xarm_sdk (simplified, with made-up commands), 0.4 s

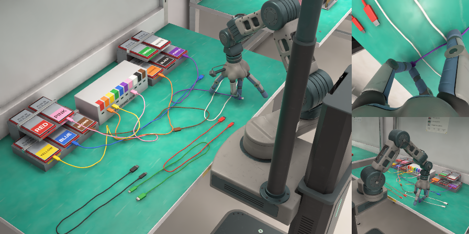R 311 -286 35, -17 -5 -98, 23 -97 0, 0, tips 0 -9 156, 112 0 147, 0 8 156, -109 0 149. Base. Camera -368 1107 1201, 44 -62 -64, -82 -58 0
arm.set_servo_cartesian([310.6, -285.9, 34.6, 179.8, 10.3, 13.3])
arm.set_gripper_position(0)
arm.move_thumb(0.0, -8.7, 155.6)
arm.move_index(112.3, 0.0, 147.2)
arm.move_middle(0.0, 7.9, 155.5)
arm.move_ring(-109.2, 0.0, 149.2)
base.move(0.0, 0.0, 0.0)

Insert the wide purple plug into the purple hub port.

arm.set_servo_cartesian([379.2, -231.2, 68.4, 179.9, 10.6, 47.1])
arm.move_thumb(0.0, 8.3, 144.6)
arm.move_index(102.1, 0.0, 153.9)
arm.move_middle(0.0, -18.1, 136.5)
arm.move_ring(-102.3, 0.0, 153.7)
